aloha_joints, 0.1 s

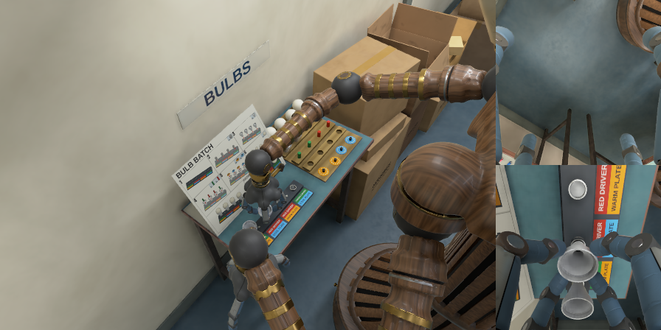R joints -6 71 -90 81 71 -87 -48, 553 262 88, 0 0 -100, -72 69 0, 49, tips 0 -35 178, 34 -1 178, 0 33 179, -34 0 178. L joints -66 -66 102 140 83 -116 112, 318 538 261, 0 0 -100, 0 -100 0, 195, tips 0 110 179, 110 0 179, 0 -110 179, -110 0 179. Torso joints 356. Base. Camera 52 723 1219, 48 -40 -78, -74 -66 -11
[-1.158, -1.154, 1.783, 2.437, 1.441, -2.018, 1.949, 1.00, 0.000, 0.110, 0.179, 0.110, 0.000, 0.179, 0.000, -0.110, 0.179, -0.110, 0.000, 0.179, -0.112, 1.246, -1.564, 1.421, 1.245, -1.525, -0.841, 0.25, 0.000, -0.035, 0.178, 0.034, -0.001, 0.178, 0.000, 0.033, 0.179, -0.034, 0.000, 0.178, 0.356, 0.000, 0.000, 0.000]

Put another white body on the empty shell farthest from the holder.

[-1.159, -1.154, 1.783, 2.436, 1.440, -2.018, 1.949, 1.00, 0.000, 0.110, 0.179, 0.110, 0.000, 0.179, 0.000, -0.110, 0.179, -0.110, 0.000, 0.179, -0.113, 1.239, -1.567, 1.414, 1.238, -1.519, -0.845, 0.17, 0.000, -0.025, 0.174, 0.020, -0.001, 0.172, 0.000, 0.018, 0.172, -0.019, 0.000, 0.172, 0.356, 0.000, 0.000, 0.000]
